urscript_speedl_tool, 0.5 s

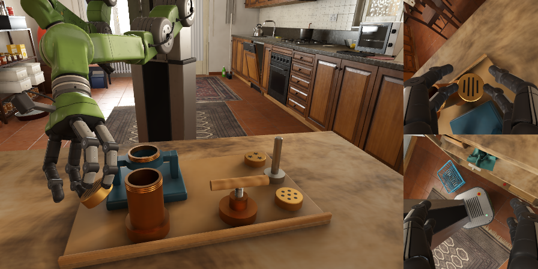R -363 172 858, 46 88 -5, -69 33 -64, 126, tips 18 -74 147, 18 74 147, -18 74 147, -18 -74 147. L -181 230 340, 25 73 -63, -80 53 30, 58, tips 18 37 147, 18 -37 146, -18 -29 146, -18 30 146. Base. Camera 328, 0 39 92, 100 0 0

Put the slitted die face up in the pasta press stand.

speedl(in_tool([0.000, 0.000, 0.000, 0.00, 0.00, 0.00]), a=5) # right
rq_move(0) # right
set_thumb([0.000, 0.000, 0.000]) # right
set_index([0.000, 0.000, 0.000]) # right
set_middle([0.000, 0.000, 0.000]) # right
set_ring([0.000, 0.000, 0.000]) # right
speedl(in_tool([0.022, -0.045, -0.058, -0.03, -0.21, 1.96]), a=5) # left
rq_move(139) # left
set_thumb([0.000, 0.000, 0.000]) # left
set_index([0.000, 0.000, 0.000]) # left
set_middle([0.000, 0.000, 0.000]) # left
set_ring([0.000, 0.000, 0.000]) # left
set_base([0.000, 0.000, 0.000])
